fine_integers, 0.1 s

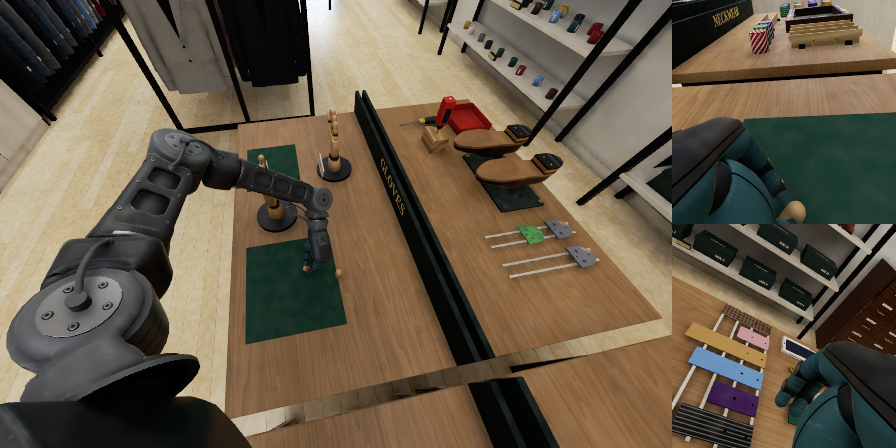R 422 -458 1104, 0 1 -100, 76 -65 0, 56, tips 15 11 124, 24 82 125, 6 82 125, -10 41 66. L 328 369 773, -44 4 -89, 10 99 0, 5, tips 16 -32 124, 16 -58 126, 7 -45 63, -10 -42 56. Base. Head 53 56. Camera 203 57 1502, 34 45 -83, 80 -60 0
42213,-45780,110352,-28471,-13090,-115,5557,1532,1128,12448,2415,8172,12548,634,8197,12527,-994,4062,6593,32766,36940,77337,-1394,-26754,-299,487,1551,-3172,12426,1590,-5839,12562,675,-4479,6289,-977,-4237,5615,0,0,0,9263,9792

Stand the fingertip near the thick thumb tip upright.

42159,-45779,110323,-28463,-13089,-120,5569,1524,1139,12449,2418,8168,12551,632,8202,12523,-993,4061,6602,32826,36860,77184,-1186,-25042,-393,0,1621,-4310,12119,1798,-4742,12224,672,-4478,6274,-975,-4240,5607,1,-1,2,9257,9792
